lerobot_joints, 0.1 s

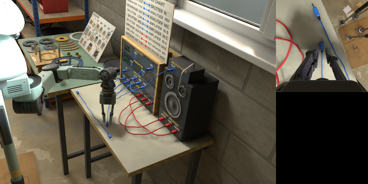R joints -64 81 79 123 -100 -97 57, 602 -26 31, -11 -21 -97, -89 46 0, 21. Torso joints 615. Base. Camera 69 -1115 954, 47 71 -52, 86 -51 7
{"j1.pos": -63.5, "j2.pos": 81.1, "j3.pos": 79.2, "j4.pos": 123.1, "j5.pos": -100.1, "j6.pos": -96.8, "j7.pos": 56.9, "grip.pos": 17, "t1.pos": 615.3, "forward.pos": 0.0, "left.pos": 0.0, "turn_left.pos": 0.0}

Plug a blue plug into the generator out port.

{"j1.pos": -63.9, "j2.pos": 80.9, "j3.pos": 80.7, "j4.pos": 123.2, "j5.pos": -99.0, "j6.pos": -95.8, "j7.pos": 57.4, "grip.pos": 17, "t1.pos": 617.7, "forward.pos": 0.0, "left.pos": 0.0, "turn_left.pos": 0.0}
